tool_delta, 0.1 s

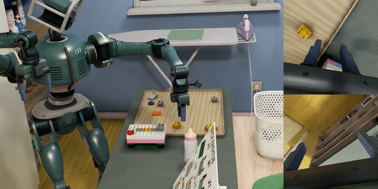R -451 619 1514, 0 100 -1, 62 1 78, 110. L 115 848 1683, 0 100 -1, 16 0 -99, 40. Base. Camera 945, -3 40 92, 100 7 0

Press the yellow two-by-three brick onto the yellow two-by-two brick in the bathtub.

R500500500 L511495506500500499500 B500500500
